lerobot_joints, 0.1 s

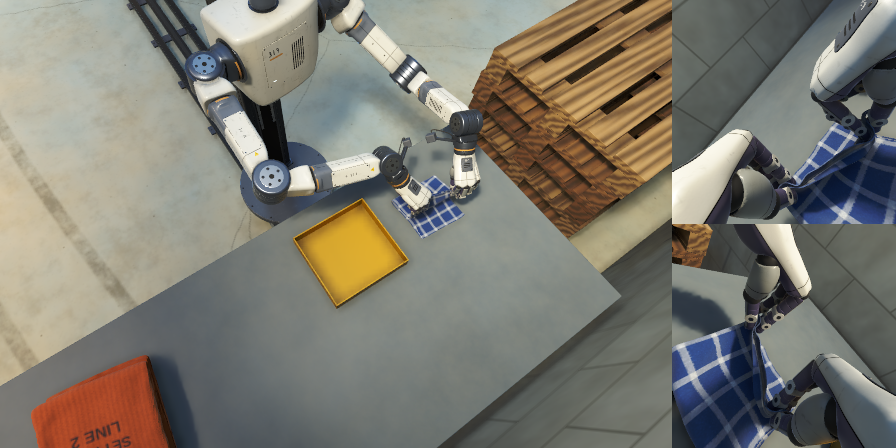R joints 77 14 -90 80 43 -59 60, 648 51 868, 7 3 -100, 95 31 8, 0, tips 15 38 125, 26 48 125, 9 51 127, -10 43 56, -22 41 51. L joints 49 22 -29 75 49 -71 -14, 699 163 887, 7 -6 -100, -81 58 -9, 0, tips 14 -39 125, 19 -52 126, 4 -51 126, -13 -47 121, -28 -49 109. Torso joints 664. Base. Camera 878 -531 2006, -28 29 -91, 68 73 2
{"right_j1.pos": 76.9, "right_j2.pos": 13.7, "right_j3.pos": -90.2, "right_j4.pos": 80.0, "right_j5.pos": 42.8, "right_j6.pos": -59.4, "right_j7.pos": 60.2, "right_grip.pos": 0, "right_thumb_x.pos": 14.6, "right_thumb_y.pos": 38.1, "right_thumb_z.pos": 125.2, "right_index_x.pos": 25.8, "right_index_y.pos": 47.7, "right_index_z.pos": 124.9, "right_middle_x.pos": 8.6, "right_middle_y.pos": 51.3, "right_middle_z.pos": 126.6, "right_ring_x.pos": -10.0, "right_ring_y.pos": 43.0, "right_ring_z.pos": 55.8, "right_little_x.pos": -21.7, "right_little_y.pos": 41.3, "right_little_z.pos": 50.7, "left_j1.pos": 48.8, "left_j2.pos": 22.1, "left_j3.pos": -28.6, "left_j4.pos": 75.2, "left_j5.pos": 48.9, "left_j6.pos": -70.6, "left_j7.pos": -14.5, "left_grip.pos": 0, "left_thumb_x.pos": 13.8, "left_thumb_y.pos": -39.2, "left_thumb_z.pos": 125.4, "left_index_x.pos": 19.1, "left_index_y.pos": -52.2, "left_index_z.pos": 126.1, "left_middle_x.pos": 4.0, "left_middle_y.pos": -51.0, "left_middle_z.pos": 125.6, "left_ring_x.pos": -12.9, "left_ring_y.pos": -46.7, "left_ring_z.pos": 121.2, "left_little_x.pos": -27.9, "left_little_y.pos": -48.7, "left_little_z.pos": 108.8, "t1.pos": 664.4, "forward.pos": 0.0, "left.pos": 0.0, "turn_left.pos": 0.0}

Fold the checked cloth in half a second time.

{"right_j1.pos": 77.1, "right_j2.pos": 14.7, "right_j3.pos": -90.1, "right_j4.pos": 82.7, "right_j5.pos": 41.4, "right_j6.pos": -59.9, "right_j7.pos": 61.5, "right_grip.pos": 0, "right_thumb_x.pos": 17.8, "right_thumb_y.pos": 62.1, "right_thumb_z.pos": 115.2, "right_index_x.pos": 20.8, "right_index_y.pos": 37.9, "right_index_z.pos": 121.0, "right_middle_x.pos": 4.6, "right_middle_y.pos": 39.0, "right_middle_z.pos": 119.4, "right_ring_x.pos": -10.1, "right_ring_y.pos": 43.2, "right_ring_z.pos": 55.7, "right_little_x.pos": -21.3, "right_little_y.pos": 41.3, "right_little_z.pos": 50.7, "left_j1.pos": 47.8, "left_j2.pos": 23.1, "left_j3.pos": -28.0, "left_j4.pos": 78.2, "left_j5.pos": 49.1, "left_j6.pos": -71.1, "left_j7.pos": -13.5, "left_grip.pos": 0, "left_thumb_x.pos": 17.8, "left_thumb_y.pos": -63.5, "left_thumb_z.pos": 115.8, "left_index_x.pos": 19.4, "left_index_y.pos": -37.3, "left_index_z.pos": 120.2, "left_middle_x.pos": 4.0, "left_middle_y.pos": -44.7, "left_middle_z.pos": 122.9, "left_ring_x.pos": -12.8, "left_ring_y.pos": -47.6, "left_ring_z.pos": 121.1, "left_little_x.pos": -27.6, "left_little_y.pos": -49.5, "left_little_z.pos": 109.2, "t1.pos": 664.5, "forward.pos": 0.0, "left.pos": 0.0, "turn_left.pos": 0.0}
